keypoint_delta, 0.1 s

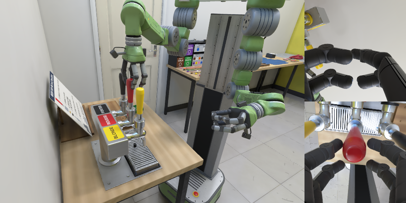R -64 248 655, 0 100 0, -58 0 81, 34, tips 19 -25 146, 18 25 147, -18 25 146, -18 -25 147. L 218 312 459, -91 16 -39, 32 -35 -88, 0, tips 0 0 146, 18 -11 108, -18 -11 108, -18 11 108. Base. Camera 605, 2 45 89, 100 -4 0

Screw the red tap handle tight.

R494500505505500527496500475t500505500i500494500m500494499r500505500 L500500500t500499500i500499501m500499500r500500501 B500500500
